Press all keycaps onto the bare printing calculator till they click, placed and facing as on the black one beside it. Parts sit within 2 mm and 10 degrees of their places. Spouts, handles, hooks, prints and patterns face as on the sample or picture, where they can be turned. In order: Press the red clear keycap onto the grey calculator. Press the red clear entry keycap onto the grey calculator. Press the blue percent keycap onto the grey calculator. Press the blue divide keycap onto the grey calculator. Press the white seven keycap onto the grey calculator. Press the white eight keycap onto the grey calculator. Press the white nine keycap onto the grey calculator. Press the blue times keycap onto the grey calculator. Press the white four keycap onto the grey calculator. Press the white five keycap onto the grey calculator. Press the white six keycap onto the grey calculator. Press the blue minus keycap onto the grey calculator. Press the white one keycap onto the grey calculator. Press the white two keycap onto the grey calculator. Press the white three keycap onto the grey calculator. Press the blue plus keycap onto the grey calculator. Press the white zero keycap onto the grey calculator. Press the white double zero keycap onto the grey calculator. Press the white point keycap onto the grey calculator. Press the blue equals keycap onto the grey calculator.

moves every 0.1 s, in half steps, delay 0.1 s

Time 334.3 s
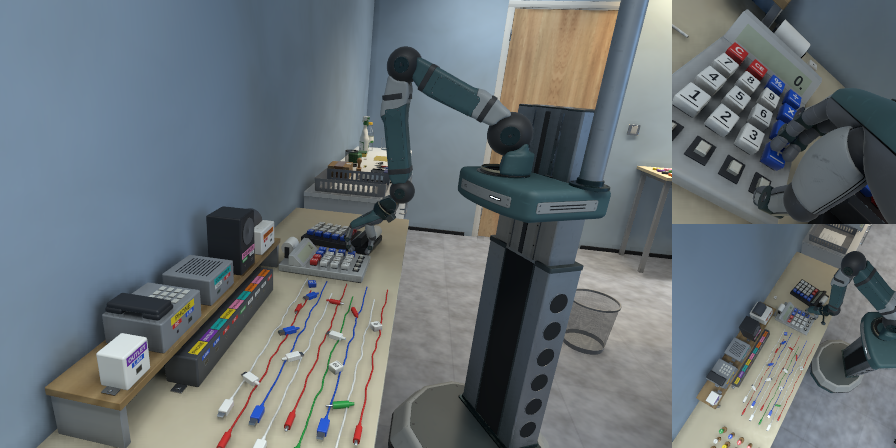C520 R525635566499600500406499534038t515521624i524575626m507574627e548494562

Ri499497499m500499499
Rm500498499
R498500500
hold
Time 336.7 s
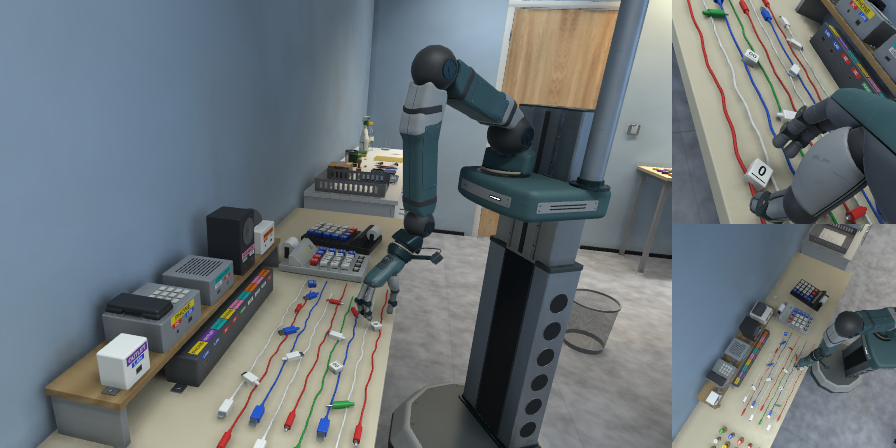C520 R533641474502600491411498454048t515516624i524578626m507578626e553501494

hold
hold
hold
R496510499t500506500i500495500m500494500
R492518499
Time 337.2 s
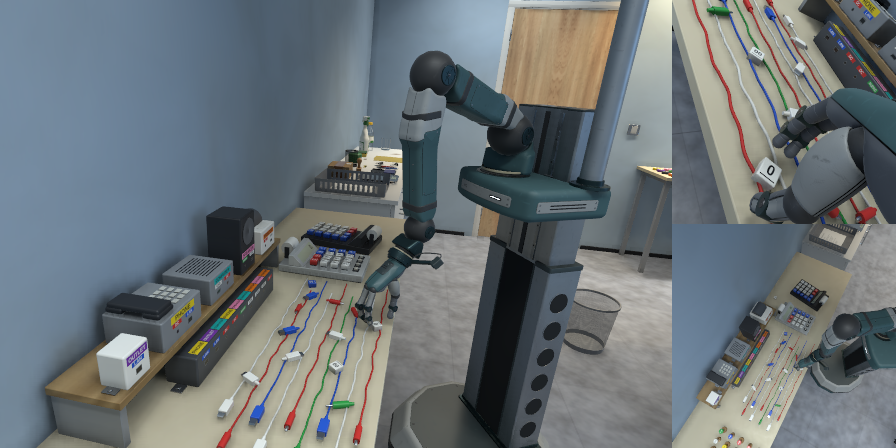C520 R533642474502600491411497454047t515516624i524578626m507578626e553503493

R492522499t500506500i500495500m500494500
R496520499t500504500i500494500m500494500
R498512500t500504500i500494500m500494500
R496504499t500504500i500494500m500494500
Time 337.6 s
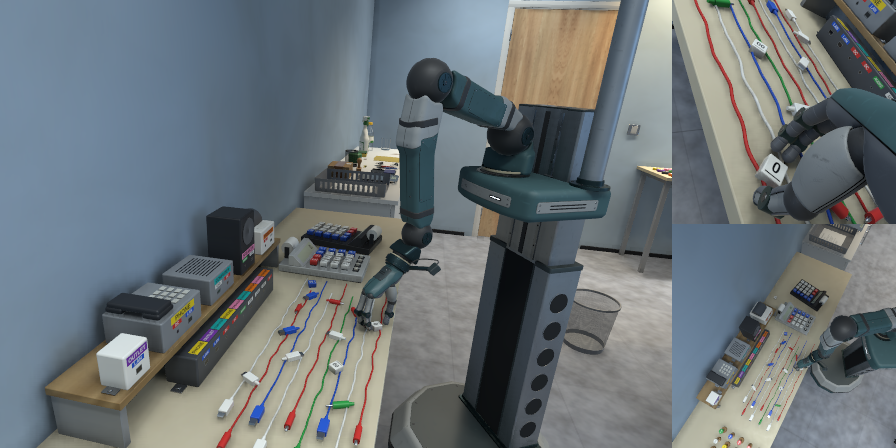C520 R532646474502600491411498454033t515522624i524571626m507570626e551507492

Rt500504500i500494500m500494500
R498500500t500504500i500494500m500494500
Rt500504500i500494500m500494500
Rt500505500i500494500m500494500
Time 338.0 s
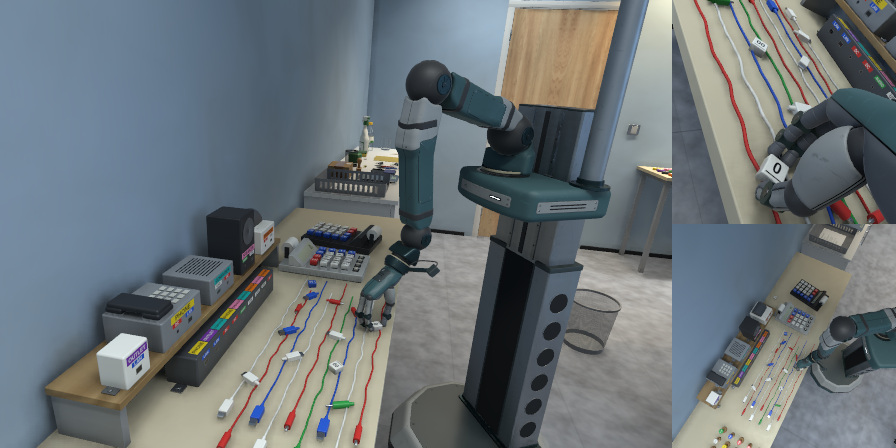C520 R532646473502600491411497454022t515527624i524564626m507563626e551507492

Rt500501499i500498499m500498499
Rt500506498i500498498m500498498
R500498502t501510497i499497498m500496497
R499482504t501511498i499496499
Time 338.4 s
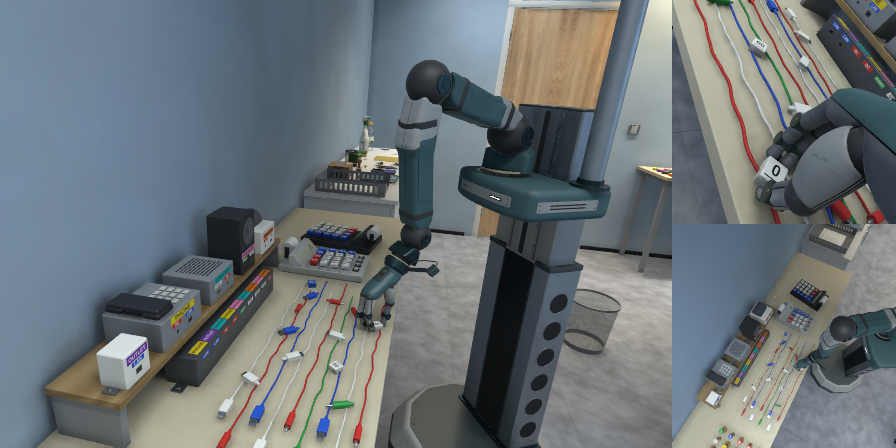C520 R532646473502600491411497454020t515527624i524562625m507561625e551507492

R498462512500504502500
R494438539497510504500t501509498
R491426571497518504500
R488446599497526506500
